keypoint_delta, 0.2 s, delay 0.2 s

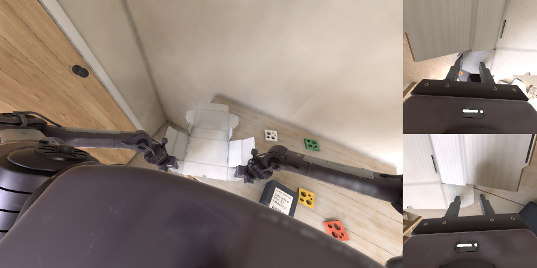R 203 704 164, -10 99 9, 99 11 -13, 45. L -158 708 216, 13 99 5, 98 -13 -15, 45. Base. Camera 1500, 0 86 51, 100 0 0

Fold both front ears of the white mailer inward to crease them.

R491503504504502490495500491 L507500502496502492496500492 B500500500
